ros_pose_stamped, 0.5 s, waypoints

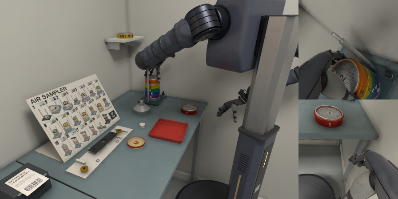R 150 -201 -13, -7 37 -93, 100 -3 -8, 96, tips 15 -12 123, 21 106 124, 4 106 125, -13 107 122, -28 104 102. L 615 -4 161, -3 2 -100, -100 6 3, 96, tips 14 2 126, 21 -111 120, 4 -115 119, -13 -113 119, -28 -107 100. Camera -404 827 572, 73 -56 -40, -61 -79 -1
right_pose: {position: {x: 0.1502, y: -0.2009, z: -0.0127}, orientation: {x: -0.708, y: -0.679, z: -0.106, w: 0.160}}
right_gripper: {position: 0.0960}
right_thumb: {thumb_x: 0.0149, thumb_y: -0.0121, thumb_z: 0.1231}
right_index: {index_x: 0.0211, index_y: 0.1057, index_z: 0.1242}
right_middle: {middle_x: 0.0040, middle_y: 0.1064, middle_z: 0.1253}
right_ring: {ring_x: -0.0125, ring_y: 0.1067, ring_z: 0.1216}
right_little: {little_x: -0.0282, little_y: 0.1044, little_z: 0.1022}
left_pose: {position: {x: 0.6150, y: -0.0035, z: 0.1610}, orientation: {x: 0.687, y: -0.726, z: -0.017, w: 0.003}}
left_gripper: {position: 0.0960}
left_thumb: {thumb_x: 0.0144, thumb_y: 0.0017, thumb_z: 0.1255}
left_index: {index_x: 0.0215, index_y: -0.1112, index_z: 0.1202}
left_middle: {middle_x: 0.0044, middle_y: -0.1148, middle_z: 0.1187}
left_ring: {ring_x: -0.0130, ring_y: -0.1126, ring_z: 0.1187}
left_little: {little_x: -0.0277, little_y: -0.1069, little_z: 0.1005}

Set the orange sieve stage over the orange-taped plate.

right_pose: {position: {x: 0.1499, y: -0.2012, z: -0.0128}, orientation: {x: -0.708, y: -0.679, z: -0.106, w: 0.160}}
right_thumb: {thumb_x: 0.0149, thumb_y: -0.0120, thumb_z: 0.1231}
right_index: {index_x: 0.0211, index_y: 0.1056, index_z: 0.1243}
right_middle: {middle_x: 0.0039, middle_y: 0.1063, middle_z: 0.1253}
right_ring: {ring_x: -0.0126, ring_y: 0.1067, ring_z: 0.1216}
left_pose: {position: {x: 0.6169, y: -0.0045, z: 0.1460}, orientation: {x: 0.687, y: -0.726, z: -0.013, w: -0.010}}
left_gripper: {position: 0.0859}
left_thumb: {thumb_x: 0.0144, thumb_y: -0.0062, thumb_z: 0.1265}
left_index: {index_x: 0.0205, index_y: -0.1072, index_z: 0.1217}
left_middle: {middle_x: 0.0044, middle_y: -0.1133, middle_z: 0.1198}
left_ring: {ring_x: -0.0120, ring_y: -0.1106, ring_z: 0.1197}
left_little: {little_x: -0.0277, little_y: -0.1076, little_z: 0.1004}
